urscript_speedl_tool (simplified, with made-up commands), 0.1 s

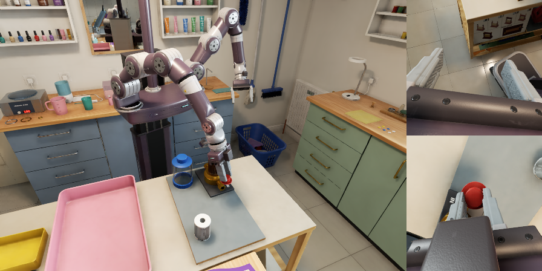R 98 619 682, 26 95 -18, -57 0 -82, 29. L 235 544 1236, 5 77 -64, -99 10 4, 94. Base. Camera 1654, 1 54 84, 100 -1 0

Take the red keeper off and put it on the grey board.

right: speedl(in_tool([0.040, 0.072, 0.202, -0.04, 0.00, 0.08]), a=5)
right: rq_move(254)
left: speedl(in_tool([0.000, 0.000, 0.000, 0.00, 0.00, 0.00]), a=5)
left: rq_move(0)
set_base([0.000, 0.000, 0.00])
